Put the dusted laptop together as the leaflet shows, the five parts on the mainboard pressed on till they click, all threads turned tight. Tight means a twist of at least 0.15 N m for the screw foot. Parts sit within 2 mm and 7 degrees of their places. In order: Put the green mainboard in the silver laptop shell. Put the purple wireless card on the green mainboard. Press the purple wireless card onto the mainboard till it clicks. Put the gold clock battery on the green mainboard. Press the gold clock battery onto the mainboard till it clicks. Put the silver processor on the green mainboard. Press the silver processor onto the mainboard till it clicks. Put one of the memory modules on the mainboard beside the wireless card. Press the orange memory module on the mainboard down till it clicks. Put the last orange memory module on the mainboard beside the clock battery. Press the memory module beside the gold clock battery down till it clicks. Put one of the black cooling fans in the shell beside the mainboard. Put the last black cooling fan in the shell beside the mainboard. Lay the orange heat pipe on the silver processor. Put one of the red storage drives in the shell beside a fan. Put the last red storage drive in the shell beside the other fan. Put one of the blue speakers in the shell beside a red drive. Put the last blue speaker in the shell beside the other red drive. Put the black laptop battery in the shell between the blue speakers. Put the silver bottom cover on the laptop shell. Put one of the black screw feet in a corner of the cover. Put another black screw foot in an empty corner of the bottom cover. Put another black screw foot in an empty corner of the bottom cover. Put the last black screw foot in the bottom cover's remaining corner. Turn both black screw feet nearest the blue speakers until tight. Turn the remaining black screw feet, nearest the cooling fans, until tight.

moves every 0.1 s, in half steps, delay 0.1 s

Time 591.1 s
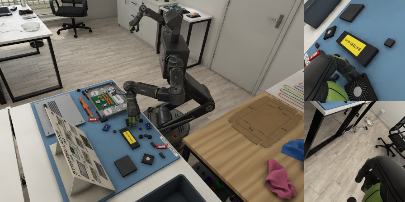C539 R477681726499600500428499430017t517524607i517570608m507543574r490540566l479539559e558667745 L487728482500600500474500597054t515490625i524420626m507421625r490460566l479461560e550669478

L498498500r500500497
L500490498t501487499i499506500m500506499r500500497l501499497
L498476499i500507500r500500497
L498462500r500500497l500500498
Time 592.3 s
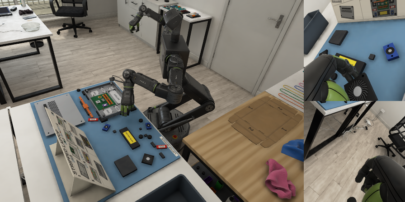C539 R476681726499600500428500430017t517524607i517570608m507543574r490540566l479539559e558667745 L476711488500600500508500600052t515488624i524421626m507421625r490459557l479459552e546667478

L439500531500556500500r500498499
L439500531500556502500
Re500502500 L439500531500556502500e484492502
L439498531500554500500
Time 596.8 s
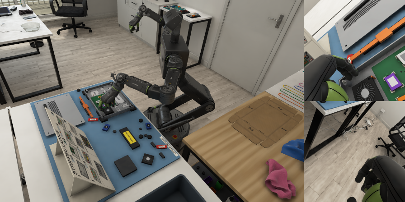C539 R476682726499600500428500430017t517524607i517570608m507543574r490540566l479539559e557668745 L449717502500600500582500557061t515491625i524416626m506416625r490457557l478460552e537670479

L555460428500482500500r500503504l501500503
L572484405500478500500r500502504l501500504
L580496395500476500500l501501504
L582498395500476500500
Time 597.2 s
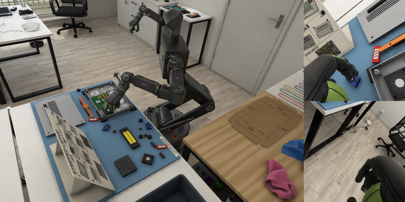C539 R476682726499600500428499430017t517524607i517570608m507543574r490540566l479539559e557668745 L461709486500600500574500567061t515491625i524415626m506416625r490461563l479461557e550668478

L582498395500476500500r500500502l500500502
L580500395500476498500r500499501e578502508
L580500395500476498500r500499501e566504511
L580500395500474500500e559504513
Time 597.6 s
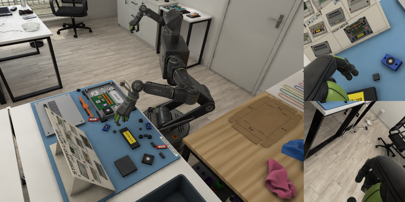C539 R477682726499600500428499430017t517524607i517570608m507543574r490540566l479539559e557668745 L479709463500600500561500579061t515491625i524415626m506416625r490460565l479461560e569667479

L580500395500474500500e553502514
L581500397500476500500e542502513
L579500397500476500500e534502513
L578500395498476499500e525502509
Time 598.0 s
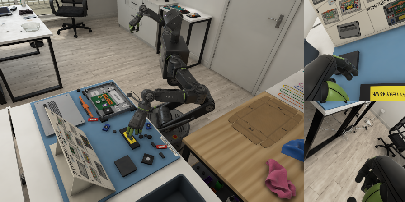C539 R477681726499600500428499430017t517524607i517570608m507543574r490540566l479539559e557668745 L499709437499600501543499590061t515491625i524415626m506416625r490460566l479461560e583668482

L578502395498476499500
L568520412500478500500
L550552435500484500500
L530566460498490499500
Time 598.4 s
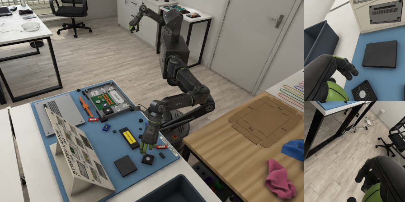C539 R477681726499600500428499430017t517524607i517570608m507543574r490540566l479539559e557668745 L513715417499600501528499596061t515491625i524415626m506416625r490460566l479461560e585668483

L510558483
L501536496498498500500
L498516500
L499502502
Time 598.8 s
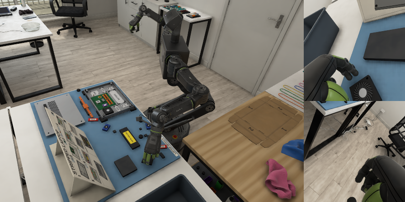C539 R477681726499600500428500430017t517524607i517570608m507543574r490540566l479539559e557668745 L515724415499600500526500597061t515491625i524415626m506416625r490460566l479461560e584668483

L499498502
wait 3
L496498501
hold
hold
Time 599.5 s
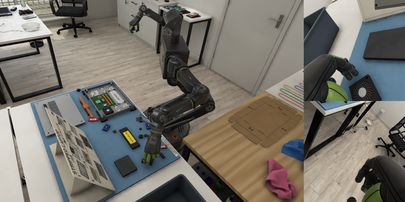C539 R477681726499600500428500430017t517524607i517570608m507543574r490540566l479539559e557668745 L515724415499600500526500597061t515491625i524415626m506416625r490460566l479461560e584668483

hold
L499510502t500501500i500499500m500499500
L499520502
L498522500
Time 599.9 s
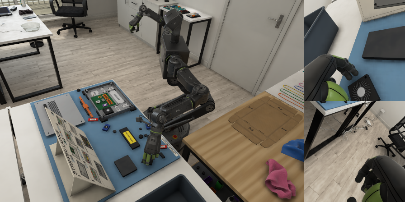C539 R477681726499600500428499430017t517524607i517570608m507543574r490540566l479539559e557668745 L515725415499600500526500597061t515491625i524415626m506415625r490460566l479461560e584668483

L498518500m500499500
hold
L498502500
L498500500501502498500
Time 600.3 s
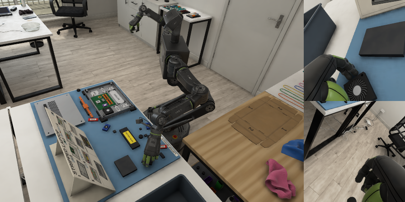C539 R477681726499600500428499430017t517524607i517570608m507543574r490540566l479539559e557668745 L515728415499600500526500597062t515492625i524415626m506414625r490460566l479461560e584668483

hold
L498500500500500500500
Li499500500
hold
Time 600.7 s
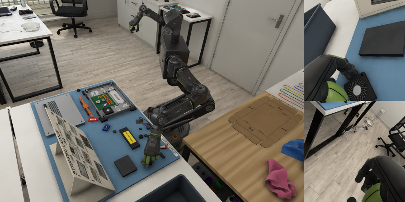C539 R477681726499600500428499430017t517524607i517570608m507543574r490540566l479539559e557668745 L515728415500600500526500596063t515492625i524414626m506414625r490460566l479461560e584668483

Lt500496500i500504500m500505501
Lm500505500
Lt500496500i500504500
L498502500t500496500i500505500m500505500
Lt500496500m500505500
Li500505500m500505500
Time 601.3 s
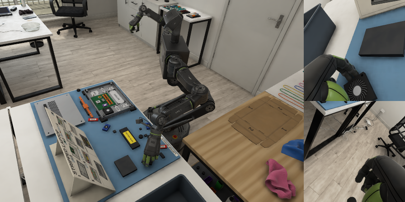C539 R477681726499600500428499430017t517524607i517570608m507543574r490540566l479539559e557668745 L515728415500600500526500596055t515488625i524418626m506418625r490460566l479461560e584668483

Lt500501500i500499500m500505500
Lt500499500i500501500m500501500
Lt500494499i500503499m500502499r500500499l500500499
Lt501488499i499506499m500504499r500500497l500500497
L498500500t501487499m500506499l501500497
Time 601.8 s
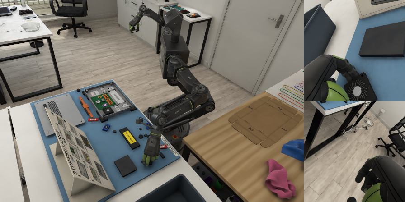C539 R477681726499600500428499430017t517524607i517570608m507543574r490540566l479539559e557668745 L515728415500600500526500596053t515488624i524420625m506419625r490460565l479461559e584668483

L498492500i499506500m500506499r500500497
L498482500i500507500m500506499r500500497l501499498
L498464500l501500498e504504501
L498448500r500500497l500500498e504506501
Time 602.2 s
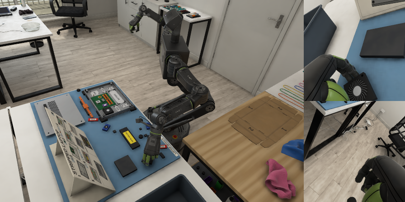C539 R477681726499600500428500430017t517524607i517570608m507543574r490540566l479539559e557668745 L515726415500600500526500596052t515487625i524420626m507420625r490460561l479460556e584668483

L497436505r500500497l500500498
L491432512500502500500
L468442540500506500500i499506499r500499498l500499498
L445460570500510500500
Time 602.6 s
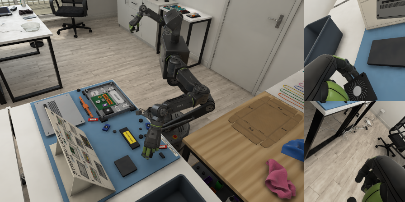C539 R477681726499600500428500430017t517524607i517570608m507543574r490540566l479539559e557668745 L513713417500600500527500596052t515487625i524420626m507420625r491460559l479460553e585668483

L429478591500514498500
L423492600501516498500r499499499l500499498
L420498605502518500500e474504487
L418500607500518500500e464506488
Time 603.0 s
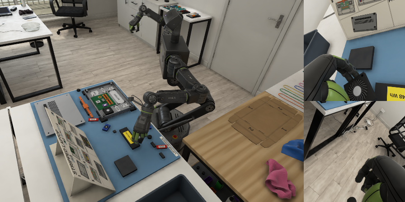C539 R477681726499600500428500430017t517524607i517570608m507543574r490540566l479539559e557668745 L499709438500600500538500593052t515487625i524420625m507420625r490459557l478459552e582667482

L418500605500516500500r500499499
L420500605502516500500
L420500605502516500500
L420500607502516500500
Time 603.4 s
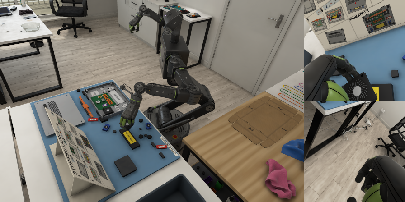C539 R477681726499600500428500430017t517524607i517570608m507543574r490540566l479539559e557668745 L482709461500600500549500587052t515487625i524420625m507420625r490458556l478458551e573668479

L420500605502518500500
L420500605500518500500
L420500605500516500500
L420500605500516500500e397500506
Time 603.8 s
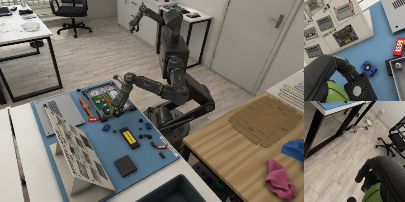C539 R477681726499600500428500430017t517524607i517570608m507543574r490540566l479539559e557668745 L465709484500600500560500580052t515487625i524420625m507420625r490458556l478458551e555668477

Re502494501 L420498605502518500500e395496516
L420498605502518501500e392496523
L420500605500516502500e393498533
Re500502500 L422500605500516500500e395498543
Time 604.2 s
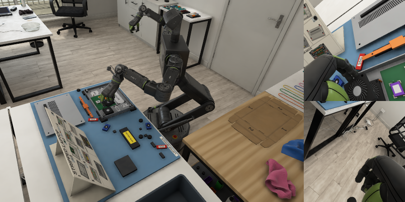C539 R476682726499600500428500430017t517524607i517570608m507543574r490540566l479539559e558668745 L448709508500600500569499572052t515487625i524420625m507420625r490458556l478458551e532668481

L422500605500516500500e397500553
L422500605500518500500e405496557
L422498605500518502500
L425500602500516502500
